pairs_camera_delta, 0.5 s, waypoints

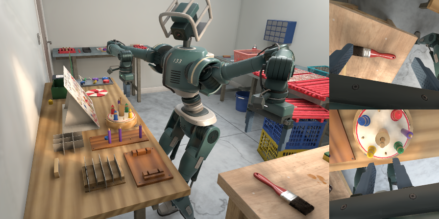R -211 -89 1336, -3 91 41, -44 -38 81, 33. L 298 82 720, -3 91 40, -50 -36 79, 110. Base. Camera 642, 3 -91 -40

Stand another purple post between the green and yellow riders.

R: position x=+82 y=+113 z=-137 rotation rx=-0.2 ry=-2.3 rz=-1.0 | L: position x=+0 y=+0 z=+0 | base forward=+0 left=+0 turn_left=+0.0
